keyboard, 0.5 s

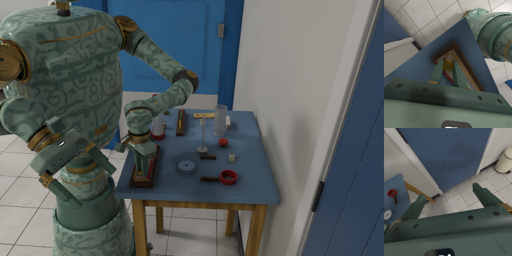R -194 450 514, 72 63 -28, -36 0 -93, 110. L -147 660 839, 1 100 0, -66 1 75, 22. Base. Camera 717, 2 51 86, 100 -3 0

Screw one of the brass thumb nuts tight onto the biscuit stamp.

L> a1 z18
